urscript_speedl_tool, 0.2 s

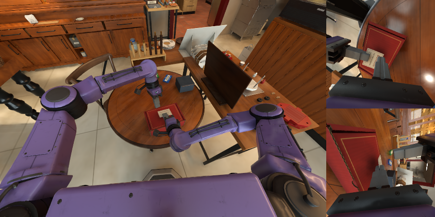R 12 546 332, -29 40 87, -13 -91 38, 0. L -34 510 382, 16 94 -30, -46 34 82, 0. Base. Head -4 55. Camera 659, 0 82 57, 100 0 0

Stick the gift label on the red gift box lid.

speedl(in_tool([0.000, 0.000, 0.000, 0.00, 0.00, 0.00]), a=5) # right
rq_move(255) # right
speedl(in_tool([0.000, 0.000, 0.000, 0.00, 0.00, 0.00]), a=5) # left
rq_move(255) # left
set_base([0.000, 0.000, 0.00])
set_head([0.00, 0.00])
